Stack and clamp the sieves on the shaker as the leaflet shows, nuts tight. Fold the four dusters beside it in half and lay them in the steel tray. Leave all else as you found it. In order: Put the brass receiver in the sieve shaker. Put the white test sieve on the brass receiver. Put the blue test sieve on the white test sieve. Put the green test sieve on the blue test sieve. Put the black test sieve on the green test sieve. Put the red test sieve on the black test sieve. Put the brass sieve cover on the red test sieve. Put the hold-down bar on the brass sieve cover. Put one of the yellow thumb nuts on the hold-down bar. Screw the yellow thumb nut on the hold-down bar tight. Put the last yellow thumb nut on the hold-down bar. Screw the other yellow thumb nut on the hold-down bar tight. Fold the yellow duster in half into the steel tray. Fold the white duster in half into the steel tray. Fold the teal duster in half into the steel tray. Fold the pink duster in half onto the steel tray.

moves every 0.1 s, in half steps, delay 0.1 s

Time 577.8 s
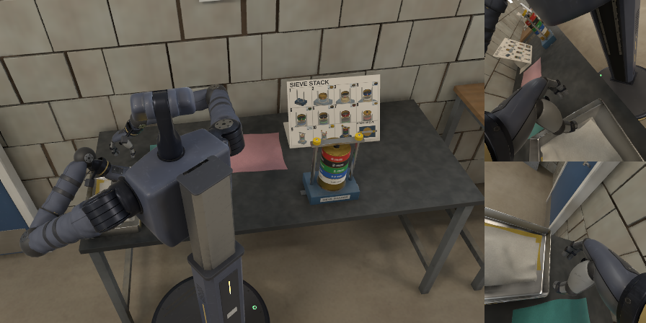C544 R369799584500600500404500527055t515513625i523583626m506583625r490540565l479539559e470744601 L387794521502600500401502486060t515491624i524416626m506416625r490460566l479461559e329776456

R565494563499480501500t500496500i500501500m500501501r500500501 L549502569
R566496562501482501500 L549502569
R566498562501484501500i500501500m500501500e575484497 L547504568
R568500560500484500500e573482494 L547504568
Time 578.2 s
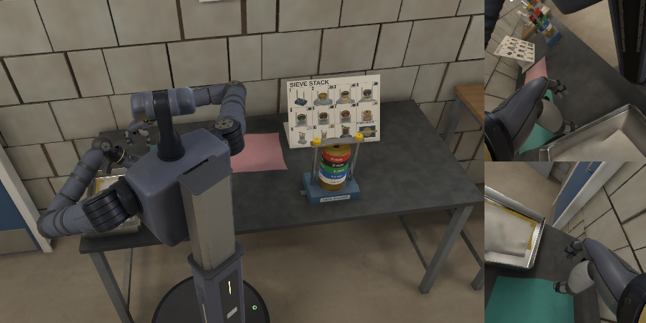C544 R384798598499600500401499513059t515510625i523584626m507584626r490540566l479539560e488740602 L398795536502600500401502486060t515491624i524416626m506416625r490460566l479461559e335777474

R568498560500484500500 L549504569
R568498560500482500500 L549502569
R566498562499482501500 L547502568
R566498562500484500500 L547504568
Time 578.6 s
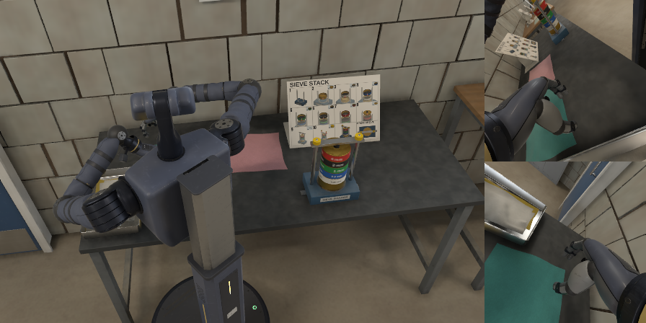C544 R399797611498600500400498500060t515509625i523584626m507584625r490540566l479539560e501739599 L408796551502600500401502486060t515491624i524416626m506416625r490460566l479461559e344776489

R566498559500484500500 L547504568
R561500553500484500500 L549504566
R551500545500486500500 L547502568e534460558
R538498536500490500500 L542502562e520442555
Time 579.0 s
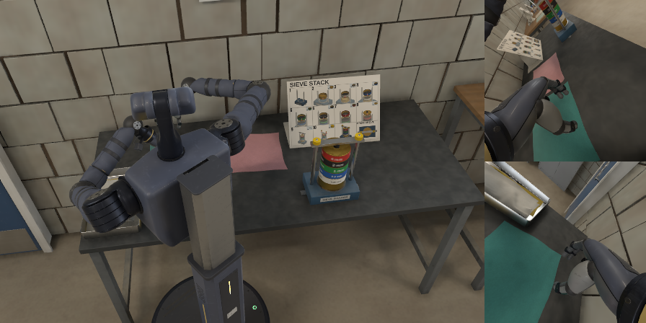C544 R412797623498600499401498489060t515509625i523584626m507584625r490540566l479539560e508739597 L419797567502600500401502486060t515491624i524416626m506416625r490460566l479461559e354770503

R526498525500494500500 L535502551e517444546
R512500511 L526502538e515458532
R504500502 L518500526e510466523
L509498513
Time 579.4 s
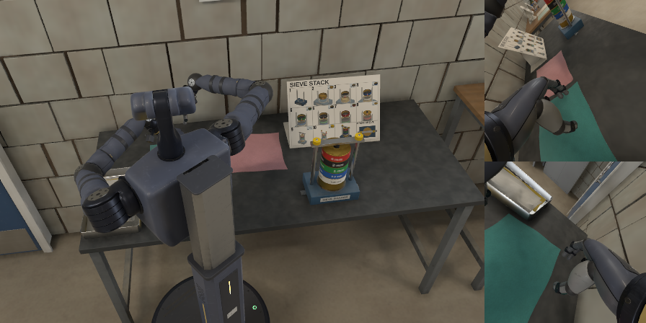C544 R416797627498600499401497486060t515509625i523584626m507584625r490540566l479539560e509739596 L426797576502600500401502486060t515491624i524416626m506416625r490460566l479461559e358760511

hold
L499500499
hold
hold
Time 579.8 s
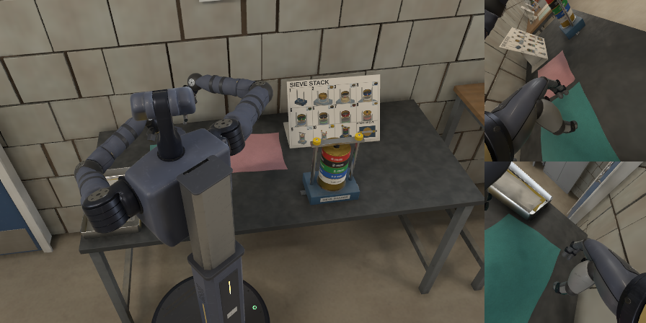C544 R416797627498600499401498486060t515509625i523584626m507584625r490540566l479539560e509739597 L426797577502600500401502486060t515491624i524416626m506416625r490460566l479461559e358760511

R499512499 L496512498e493494498
R499526499 L492526500e487488498
R499544499 L492542500e489488499
R499556499 L497556500e494494500
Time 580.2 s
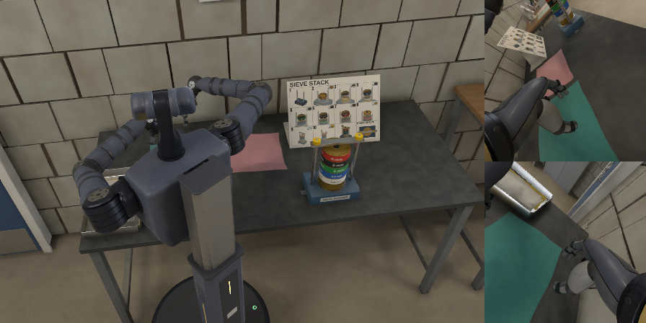C544 R415801626498600499401498486060t515509625i523584626m507584625r490540566l479539560e509740597 L425801576502600500401502486060t515491624i524416626m506416625r490460566l479461559e356758511

R500564500 L500564500e503510497
R500566500 L500564500
R500560500 L501560499
R501552499 L501552499
